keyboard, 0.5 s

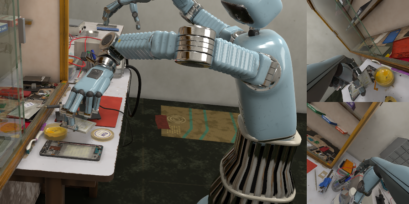R -101 253 1377, 0 100 0, -99 0 10, 108, tips 16 23 126, 25 155 127, 7 155 127, -11 156 122, -28 156 103. L -163 428 833, -4 100 -3, 30 4 95, 52, tips 17 -53 128, 26 -121 128, 7 -123 128, -10 -64 57, -22 -62 51. Camera 497, 4 39 92, 99 -11 0

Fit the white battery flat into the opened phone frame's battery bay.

L> d9 f29 s49 i1 q16 x15
